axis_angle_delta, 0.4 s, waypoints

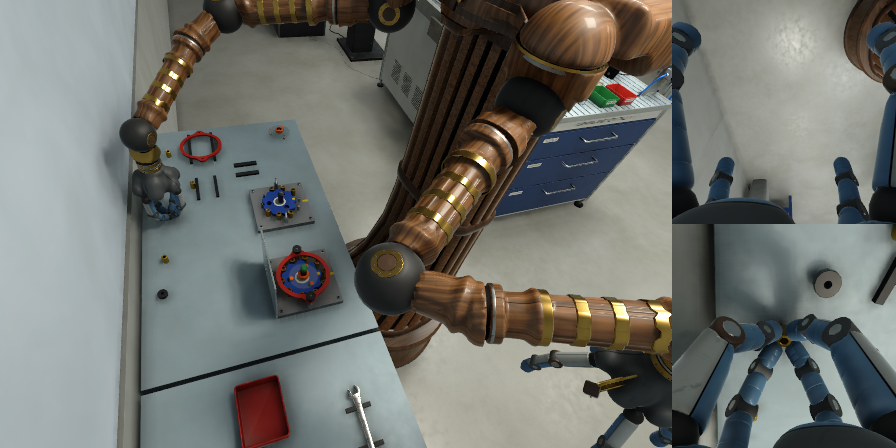R 764 -262 881, 0 0 -100, -73 69 0, 13, tips 0 -16 179, 17 0 179, 0 16 180, -16 0 180. L 212 687 1111, 0 0 -100, 50 -87 0, 195, tips 0 110 179, 110 0 179, 0 -110 179, -110 0 179. Base. Camera 744 600 1763, -37 -53 -77, -87 48 9

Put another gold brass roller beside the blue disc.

right position: 0.0 0.0 0.6; rotation: -0.08 0.08 -0.99 0.5; gripper: 0.0; thumb: 0.0 1.1 -0.6; index: -1.7 0.0 -1.0; middle: 0.0 -1.8 -1.0; ring: 1.7 0.0 -1.0
left position: 0.0 0.0 0.0; rotation: 0.11 0.08 -0.99 0.3
base: 0.0 0.0 0.0
